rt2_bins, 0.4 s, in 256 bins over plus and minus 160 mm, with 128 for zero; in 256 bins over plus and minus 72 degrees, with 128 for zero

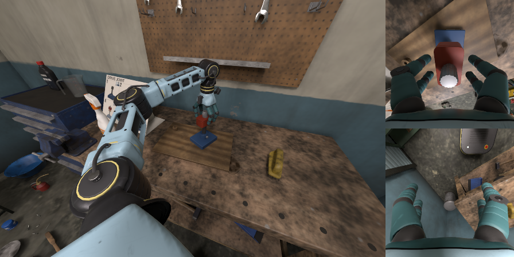R 298 -368 316, 0 0 -100, 0 100 0, 112, tips 19 -66 131, 19 66 131, -19 66 131, -19 -66 131. L 489 444 167, 0 0 -100, 5 -100 0, 66, tips 18 41 131, 19 -41 131, -19 -41 131, -19 41 131. Base. Head 51 38. Camera 107 68 516, 49 61 -62, 78 -63 0

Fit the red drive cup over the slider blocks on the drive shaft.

0 128 128 128 128 128 128 0 128 128 128 128 128 128 128 128 128 128 128 128 128 127 163 128 128 128 104 128 128 128 128 128 128 128 128 128 128 128 128 128 128 128 128 128
